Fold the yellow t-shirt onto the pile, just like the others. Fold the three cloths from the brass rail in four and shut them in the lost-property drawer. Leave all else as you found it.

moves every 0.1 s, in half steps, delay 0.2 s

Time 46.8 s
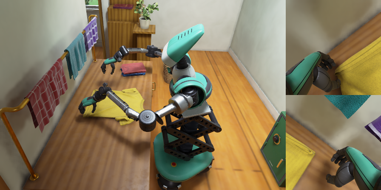C536 R439696597486599501401486505041t515519624i521575626m504575625r487576622l473578609e525677657 L417716508486599500599514495042t515482624i521425625m504425625r487425621l473423609e513685452

R494502496t500496500i500505500m500504500r500504500l500504500 Lt500504500i500496500m500495500r500496500l500495500
R488504490 L500498500r500496500l500496500
R482508484 L498498500
R478510480500498498500 L496500500500500498500
R474514476 L496500500
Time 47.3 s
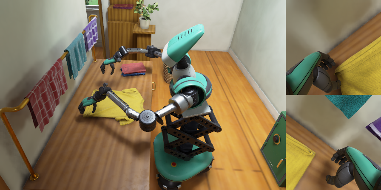C536 R437697596486599500401486505049t515515624i521579626m504579625r487579622l473581609e523677655 L417716508486599500599514495049t515485624i521421625m504421625r487421621l473419609e513685452

R472516476500500498500 L496500502500500498500
R472518476 L496498502500500498500
R472518476500500498500 L496498500500500498500
R474520476 L496498500500500498500
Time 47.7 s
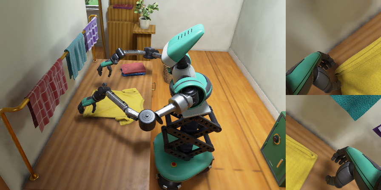C536 R432700591488599500401488505049t515515624i521579626m504579625r487580622l473582609e518679650 L416716508487599501599513495050t515485624i521421625m504420625r487421621l473419609e512684453

R474520478500500498500 L494500500
R476522480 L494500502500500498500
R476522480 L494500502500500498500
R478524480500500498500 L496500502500500498500
